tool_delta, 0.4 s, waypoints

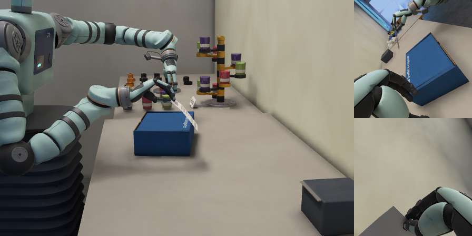R -21 274 1296, 87 50 -3, 50 -87 -1, 0, tips 12 37 103, 18 43 105, 3 44 105. L -30 322 1690, 2 100 -8, -23 8 97, 36, tips 13 -15 105, 18 -64 105, 3 -63 105. Base. Camera 464, 0 25 97, 100 2 0

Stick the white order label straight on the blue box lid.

R501500501500500500500t506528483i498478487m501488493 L499501500500500500499t500500500i500500500m500500500 B479581468
